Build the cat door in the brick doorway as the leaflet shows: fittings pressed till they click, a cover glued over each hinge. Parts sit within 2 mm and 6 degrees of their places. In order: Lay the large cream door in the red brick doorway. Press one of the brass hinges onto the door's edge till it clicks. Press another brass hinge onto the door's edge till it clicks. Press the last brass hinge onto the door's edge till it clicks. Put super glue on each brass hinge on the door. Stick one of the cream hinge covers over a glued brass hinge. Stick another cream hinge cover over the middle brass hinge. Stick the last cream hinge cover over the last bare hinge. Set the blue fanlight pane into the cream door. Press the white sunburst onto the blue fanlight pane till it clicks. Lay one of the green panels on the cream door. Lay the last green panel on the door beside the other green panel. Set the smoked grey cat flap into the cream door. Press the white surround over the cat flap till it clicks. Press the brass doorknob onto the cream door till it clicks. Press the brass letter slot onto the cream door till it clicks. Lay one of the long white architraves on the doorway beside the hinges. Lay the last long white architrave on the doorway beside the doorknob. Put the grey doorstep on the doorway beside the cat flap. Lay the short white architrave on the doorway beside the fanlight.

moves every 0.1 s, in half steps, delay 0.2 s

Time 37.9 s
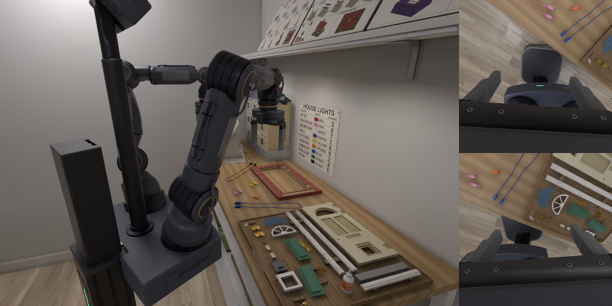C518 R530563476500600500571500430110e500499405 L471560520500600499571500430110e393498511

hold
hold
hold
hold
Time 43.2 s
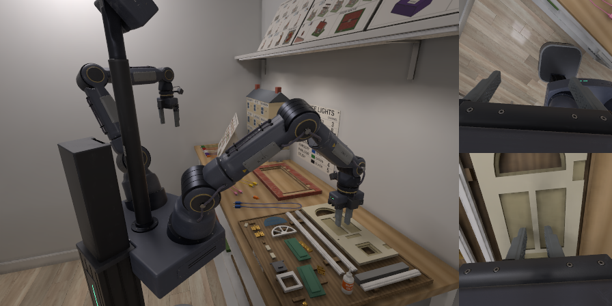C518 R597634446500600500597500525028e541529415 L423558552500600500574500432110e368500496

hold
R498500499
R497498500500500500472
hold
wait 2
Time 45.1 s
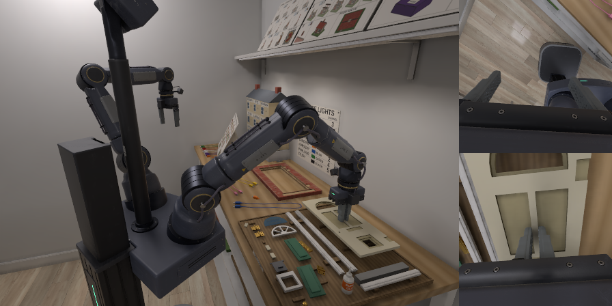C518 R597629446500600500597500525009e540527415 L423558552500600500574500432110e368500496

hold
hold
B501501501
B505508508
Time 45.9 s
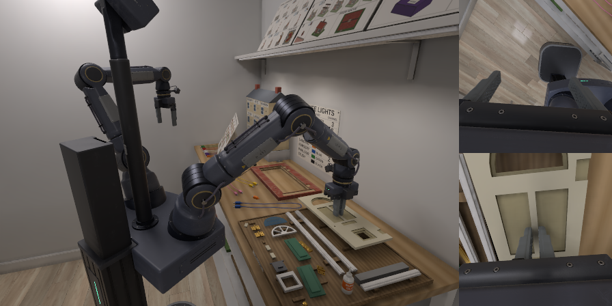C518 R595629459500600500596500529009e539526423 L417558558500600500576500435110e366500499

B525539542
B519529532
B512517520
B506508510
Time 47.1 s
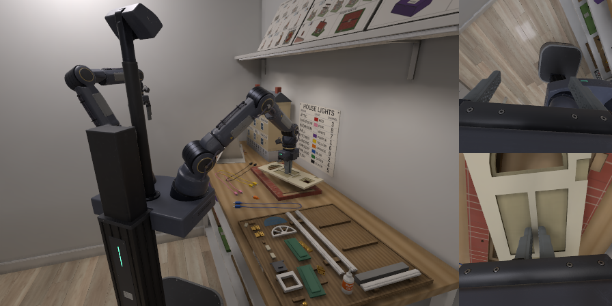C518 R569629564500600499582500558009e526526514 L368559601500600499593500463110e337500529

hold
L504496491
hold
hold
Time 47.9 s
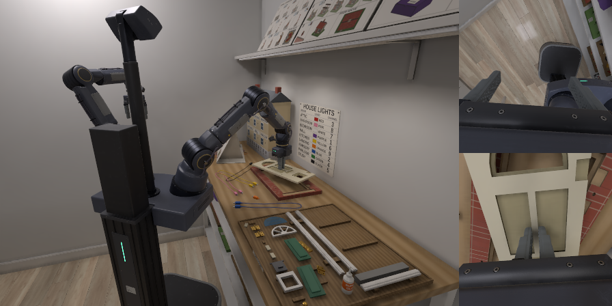C518 R566629570500600500580500560009e525526520 L365558603500600500594500465110e335500531

E478500
E449501
E416501
E386502
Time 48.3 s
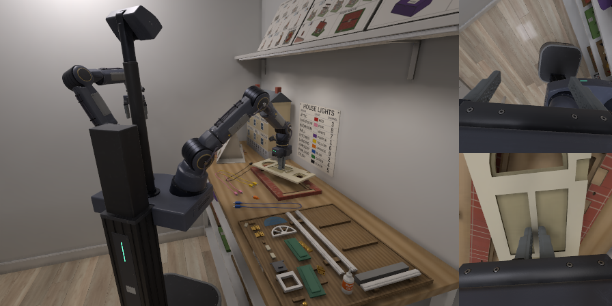C518 R566629570500600500580500560009e525526520 L365558603500600500594500465110e335500530

E364502
E354502
E355502
E366502
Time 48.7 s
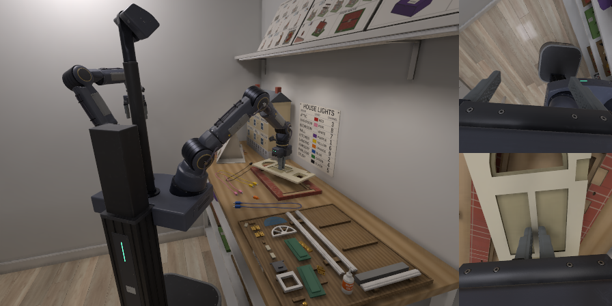C518 R566629570500600500580500560009e525526520 L365558603500600500594500465110e335500530

E389502
E421502
hold
hold
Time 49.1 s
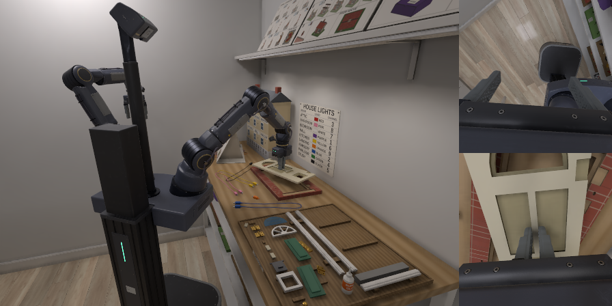C518 R566629570500600500580500560009e525526520 L365558603500600500594500465110e335500530

hold
hold
hold
hold
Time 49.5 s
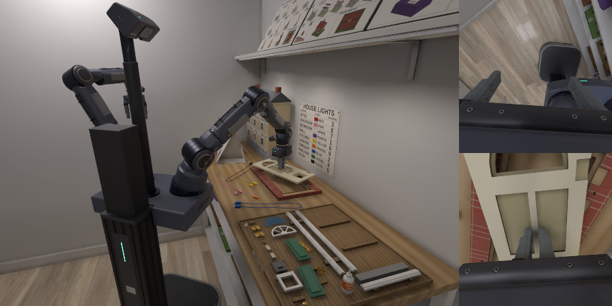C518 R566629570500600500580500560009e525526520 L365558603500600500594500465110e335500530

hold
R497498496500504500500
R497498494500508500500
R496498488500516500500
R496498484500524500500
R495498480500528500500
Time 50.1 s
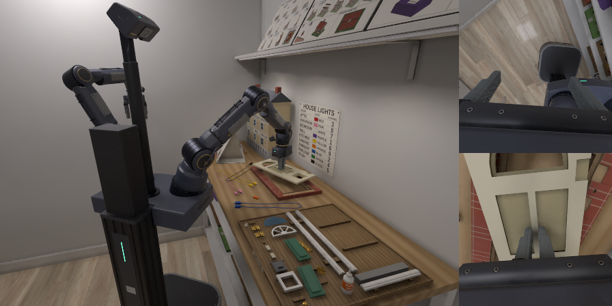C518 R566629569500600500583500556009e525526519 L365558603500600500594500465110e335500530

R495496480500530500500
R495498480500528500500
R496498484500526500500
R496500488498518500500
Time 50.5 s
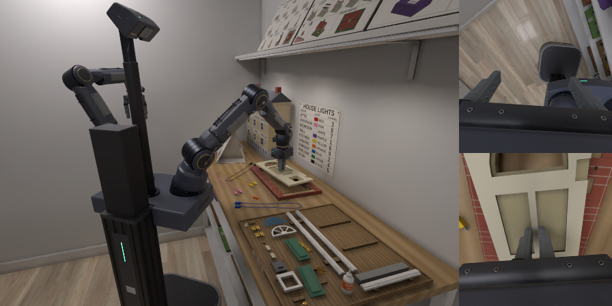C518 R565629566500600500593500536009e524524518 L365558603500600500594500465110e335500530

R497500492498510500500
R499500494500506500500
hold
hold
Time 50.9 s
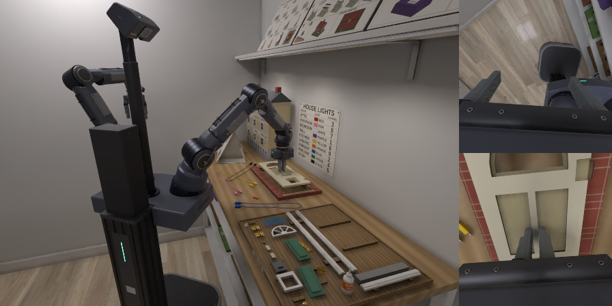C518 R565630564499600500597501525009e523524518 L365558603500600500594500465110e335500530

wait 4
R498504500
R500514500500500498500
R502522500
R502524500
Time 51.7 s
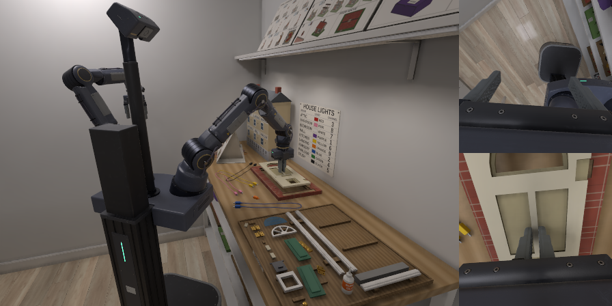C518 R565631563499600500597501524009e523524518 L365558603500600500594500465110e335500530

R502520500
R500512500
R498510498
R498508498
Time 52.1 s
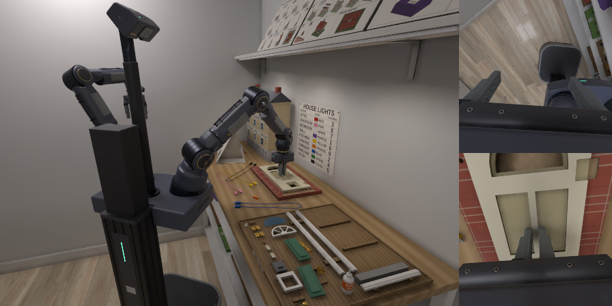C518 R566636564500600500597500524009e525527520 L365558603500600500594500465110e335500530

R498508498
R498504498
R498500498
hold
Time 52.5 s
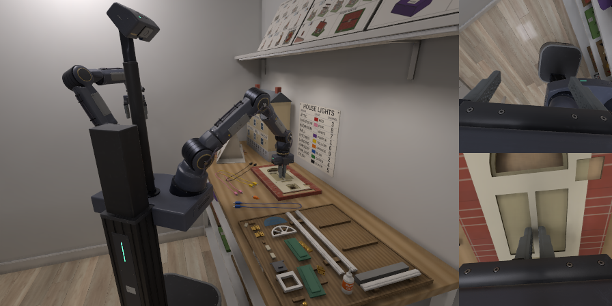C518 R566639564500600500597500524010e526528521 L365558603500600500594500465110e335500530

hold
R498500498500500500510
hold
hold
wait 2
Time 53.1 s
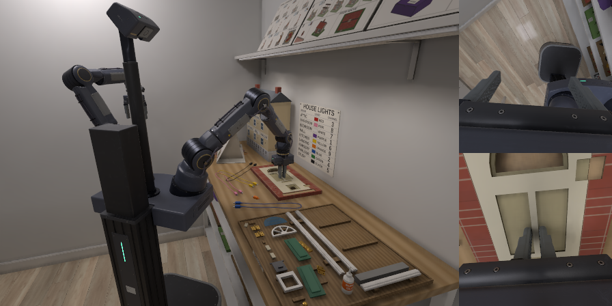C518 R566639564500600500597500524019e526528521 L365558603500600500594500465110e335500530

hold
R500488498
R500476498500500500496
R498464500
R498462498
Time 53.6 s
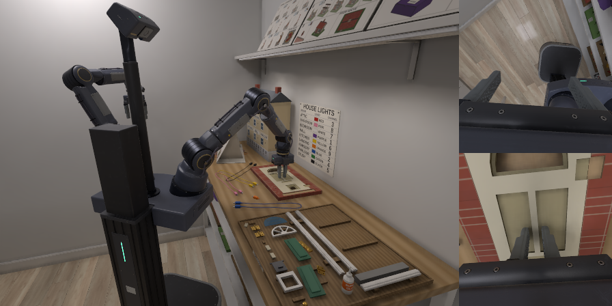C518 R566637564500600500597500524019e525527520 L365558603500600500594500465110e335500531

R497472490500506500500
R497484480500512500500
R497494464500522500500
R495496450500532500500
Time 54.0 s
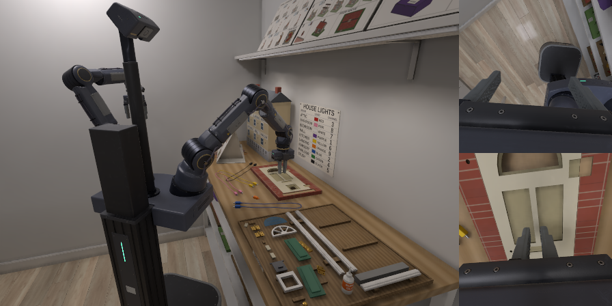C518 R566631563500600500598500521015e523524518 L365558603500600500594500465110e335500531

R493498446500536500500
R492498443500538500500
R494498442500536500500
R494496442500538500500
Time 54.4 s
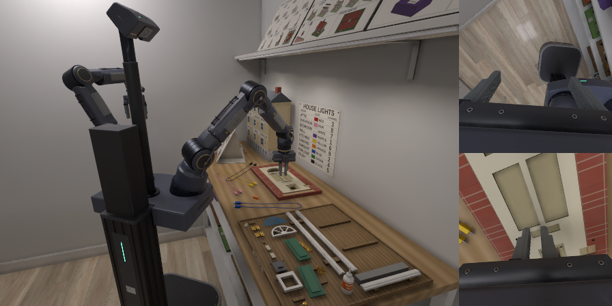C518 R565631552500600500600500497015e521520514 L365558603500600500594500465110e335500531

R492496443500538500500
R493498444500536500500
R494498442500536500500
R495498444500538500500
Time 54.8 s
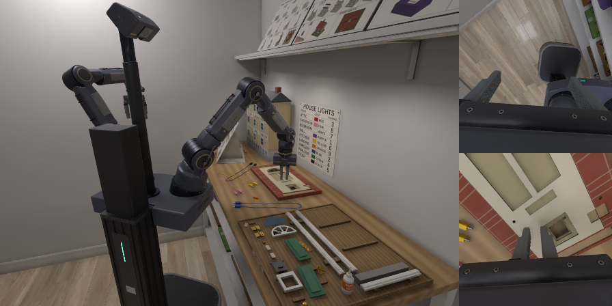C518 R564631540500600500595500468015e518516509 L365558603500600500594500465110e335500531

R494498442500538500500
R492498443500536500500
R492498443500536500500
R492498443500538500500
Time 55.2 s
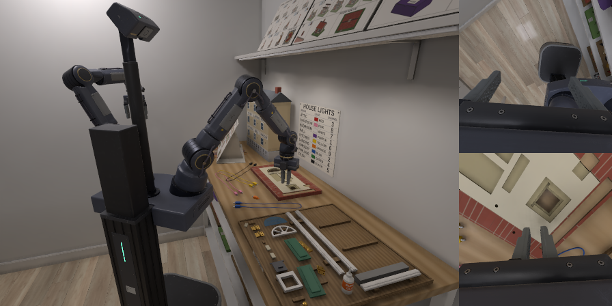C518 R563631527500600500582500443015e516514505 L365558603500600500594500465110e335500531

R492498443500538500500
R494498442500538500500
R495496444500536500500
R494498442498538500500
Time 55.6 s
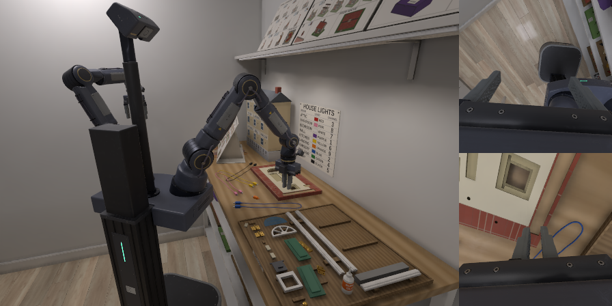C518 R561630515500600500562500422015e514511501 L365558603500600500594500465110e335500531

R492498443500538500500
R490498441500538500500
R487498447500536500500
R481498448500538500500
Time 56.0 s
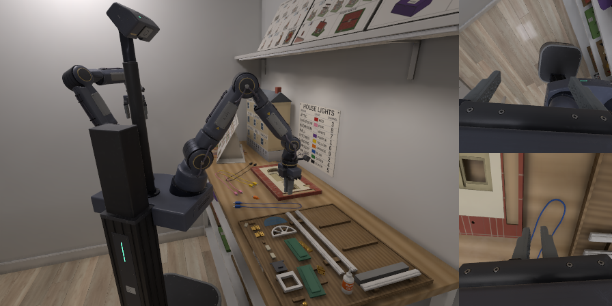C518 R560630501500600500534500406015e512510497 L365558603500600500594500465110e335500531

R473498451500538500500
R469498452500536500500
R468498454500538500500
R466498454500538500500
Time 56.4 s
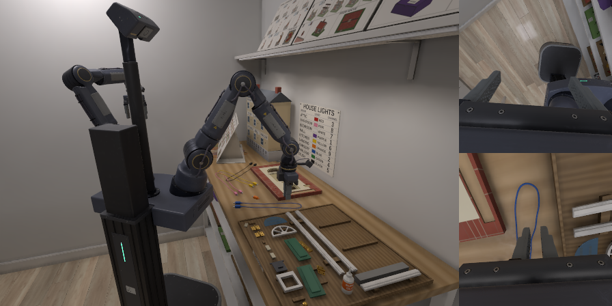C518 R555630490500600500506500400015e509508494 L365558603500600500594500465110e335500531

R464498454498538500500
R465498452500538500500
R466498454500536500500
R468498454500536500500
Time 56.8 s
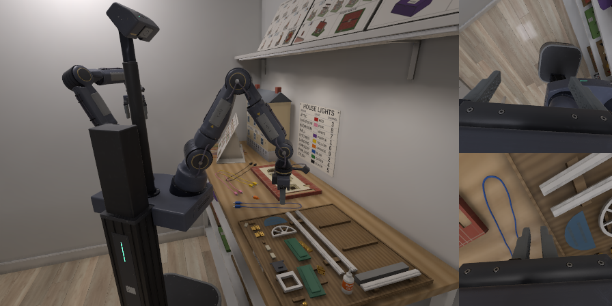C518 R547630480500600500476500403015e506506492 L365558603500600500594500465110e335500531

R468498454500538500500
R466498454500538500500
R466498454500536500500
R466500454500538502500
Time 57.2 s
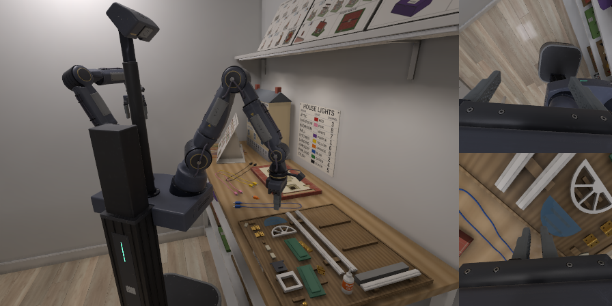C518 R541630471500600500452500412015e504505490 L365558603500600500594500465110e335500531

R466500454500538502500
R466498454500536500500
R466498454498538500500
R468498454498538500500
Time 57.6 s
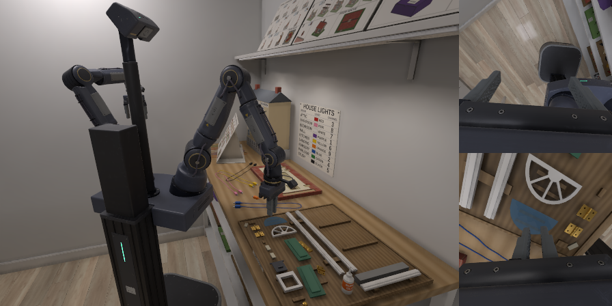C518 R534630461500600500429500429015e503505489 L365558603500600500594500465110e335500531

R468498454500536500500
R466498454500536500500
R468500456500536500500
R471500462500532500500
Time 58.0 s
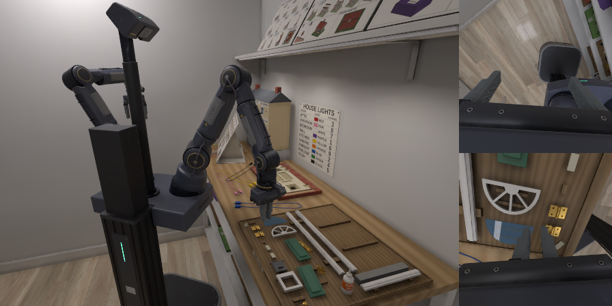C518 R525629449500600500410500456015e503505486 L365558603500600500594500465110e335500531

R478498469500524500500
R485498480500516500500
R493500491
hold
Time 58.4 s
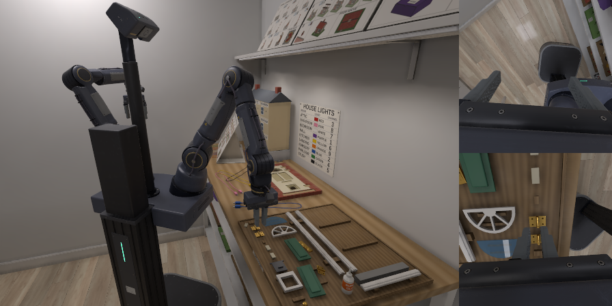C518 R521629443500600500404500473015e505506485 L365558603500600500594500465110e335500531

hold
hold
hold
hold
R500500500
hold
R500500500
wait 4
